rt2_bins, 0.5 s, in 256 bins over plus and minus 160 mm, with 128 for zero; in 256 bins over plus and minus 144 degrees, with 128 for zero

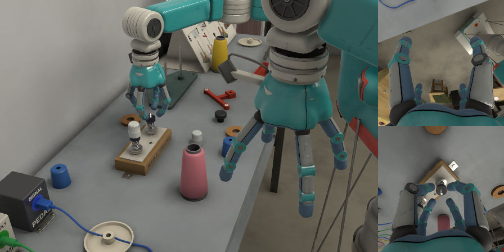R 596 -191 100, 0 0 -100, -89 45 0, 35, tips 0 -24 122, 24 0 122, 0 24 123, -24 0 123. L 445 304 283, 0 0 -100, 0 -100 0, 126, tips 0 73 123, 73 0 123, 0 -73 123, -73 0 123. Base. Camera 612 698 599, -11 -84 -52, -99 13 -1

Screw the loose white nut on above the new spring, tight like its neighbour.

0 88 131 148 128 128 128 177 128 127 129 128 128 128 128 128 128 127 128 128 128 128 128 128 128 128 0 128 128 128 128 128 128 128 128 128 128 128 128 128 128 128
